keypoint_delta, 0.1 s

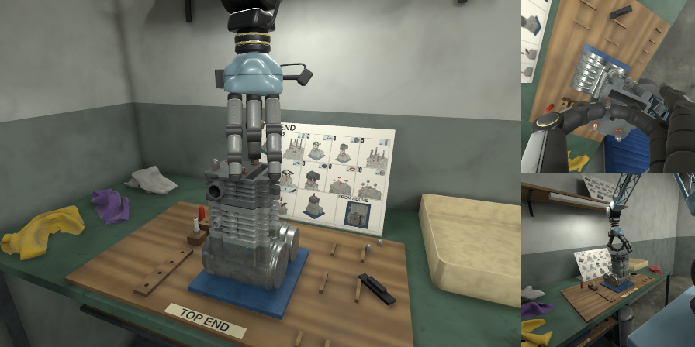R -12 157 521, 1 100 -7, 2 -7 -100, 5, tips 0 -16 158, 30 95 176, 0 13 160, -30 95 176. Base. Camera 442, 0 35 94, 100 1 0

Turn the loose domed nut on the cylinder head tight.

R502501499501499495486500508t500505497i500500500m500490495r500500500 B500500500
